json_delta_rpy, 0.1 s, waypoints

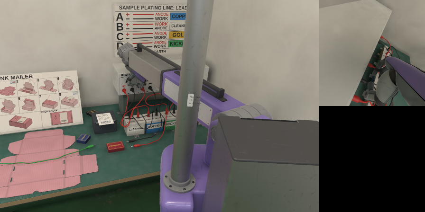R 729 369 216, 8 31 -95, 25 -93 -28, 5, tips 17 30 104, 18 65 105, 7 35 82, -8 30 76, -18 31 68. Base. Camera -609 248 819, 88 -1 -47, 2 -100 5

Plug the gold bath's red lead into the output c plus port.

{"arm": {"position": {"x": -2.5, "y": -2.4, "z": 4.5}, "rotation": {"roll": -0.3, "pitch": 0.2, "yaw": 0.2}, "grip": 0.06, "thumb": {"thumb_x": -0.3, "thumb_y": -0.2, "thumb_z": 0.3}, "index": {"index_x": -0.2, "index_y": 0.1, "index_z": -0.2}, "middle": {"middle_x": -0.6, "middle_y": 1.1, "middle_z": 3.2}, "ring": {"ring_x": 0.0, "ring_y": 0.9, "ring_z": 0.9}, "little": {"little_x": -0.1, "little_y": 1.2, "little_z": 2.4}}, "base": {"forward": 0.7, "left": 0.4, "turn_left": 0.0}}
